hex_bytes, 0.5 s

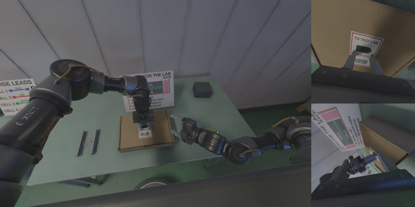R 91 544 299, -67 41 62, 7 87 -49, 85. L -62 625 319, 3 98 -21, 99 0 13, 40. Camera 703, 0 78 63, 100 0 0

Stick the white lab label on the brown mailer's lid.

A3769A7A380580780000460D7F8880800800801A26
